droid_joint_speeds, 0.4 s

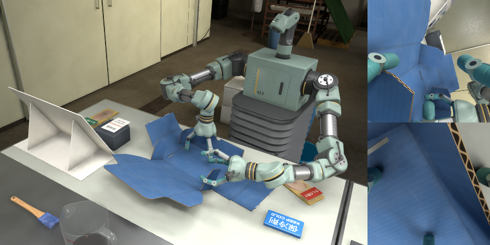R joints 75 31 -76 112 -144 125 98, 448 -116 16, 1 0 -100, -44 90 -1, 126, tips 0 -71 147, 61 35 147, -61 36 146. L joints 57 27 -49 72 -74 61 -73, 632 19 114, 21 -96 -17, 22 -13 97, 81, tips 0 48 147, 43 -24 147, -42 -24 146. Torso joints 260. Base. Camera 1426 499 803, -70 -52 -49, -61 79 4

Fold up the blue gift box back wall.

[0.00, 0.00, 0.00, 0.00, 0.00, 0.00, 0.00, 0.22, 0.000, 0.000, 0.000, 0.000, 0.000, 0.000, 0.000, 0.000, 0.000, -0.02, 0.15, -0.03, 0.21, 0.07, 0.40, -0.44, 0.44, 0.000, 0.000, 0.000, 0.000, 0.000, 0.000, 0.000, 0.000, 0.000, 0.000, 0.000, 0.000, 0.000]
